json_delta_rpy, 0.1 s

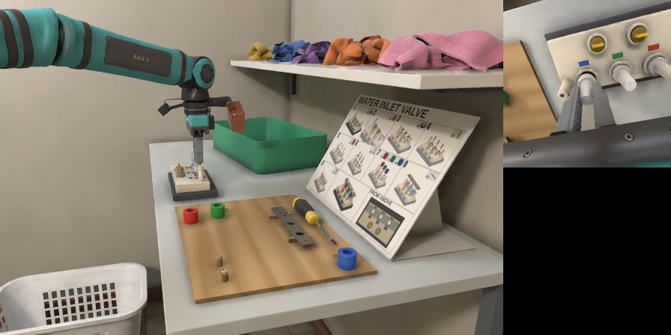R 778 253 104, 0 0 -100, 32 95 0, 15. Camera 323 -680 376, 54 80 -28, 83 -56 -1

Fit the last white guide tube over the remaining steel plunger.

{"arm": {"position": {"x": 0.0, "y": 0.1, "z": -1.9}, "grip": 0.00}}
